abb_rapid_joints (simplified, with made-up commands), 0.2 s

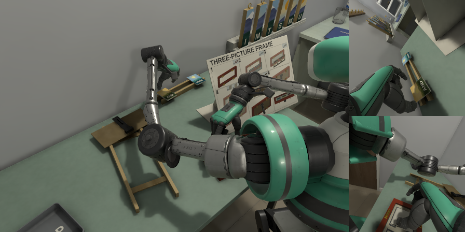R joints 86 0 -74 92 109 -68 -18, 282 222 85, -44 3 -90, -31 93 18, 43, tips 15 7 125, 15 86 125, 6 43 74, -10 41 66, -21 40 59. L joints 69 50 -28 78 75 -77 -52, 664 356 81, 25 18 -95, -56 83 0, 41, tips 15 -8 125, 15 -85 126, 7 -44 74, -10 -40 66, -22 -39 60. Torso joints 142. Base. Camera -318 491 743, 75 -13 -64, -17 -99 0
T_ROB_R: MoveAbsJ [86.1,0.0,-74.3,91.6,108.6,-68.3,-18.1], v10, fine, tool0;
T_ROB_R: g_MoveTo 42.8;
T_ROB_R: Set_thumb [15.2,6.7,124.6];
T_ROB_R: Set_index [15.4,85.8,125.4];
T_ROB_R: Set_middle [6.3,43.3,74.2];
T_ROB_R: Set_ring [-9.9,40.6,65.7];
T_ROB_R: Set_little [-21.1,39.6,59.1];
T_ROB_L: MoveAbsJ [69.4,49.9,-28.3,77.7,74.7,-77.0,-51.7], v10, fine, tool0;
T_ROB_L: g_MoveTo 41.3;
T_ROB_L: Set_thumb [14.9,-8.0,124.6];
T_ROB_L: Set_index [15.0,-85.2,125.6];
T_ROB_L: Set_middle [6.6,-43.5,73.6];
T_ROB_L: Set_ring [-9.6,-40.0,66.1];
T_ROB_L: Set_little [-21.6,-39.3,59.7];
Set_torso [141.7];
Set_base [0.0,0.0,0.0];

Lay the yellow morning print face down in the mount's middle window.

T_ROB_R: MoveAbsJ [86.1,0.0,-74.3,91.6,108.6,-68.3,-18.2], v10, fine, tool0;
T_ROB_R: Set_thumb [15.2,6.1,124.6];
T_ROB_R: Set_index [15.5,86.0,125.5];
T_ROB_R: Set_middle [6.3,43.8,73.5];
T_ROB_R: Set_ring [-9.9,40.6,65.4];
T_ROB_R: Set_little [-20.8,39.6,59.3];
T_ROB_L: MoveAbsJ [68.6,49.8,-28.2,77.7,74.6,-76.3,-52.0], v40, fine, tool0;
T_ROB_L: g_MoveTo 41.8;
T_ROB_L: Set_thumb [15.0,-7.6,124.5];
T_ROB_L: Set_index [15.0,-85.4,125.6];
T_ROB_L: Set_middle [6.6,-43.5,73.7];
T_ROB_L: Set_ring [-9.5,-39.9,66.1];
T_ROB_L: Set_little [-21.4,-39.3,59.7];
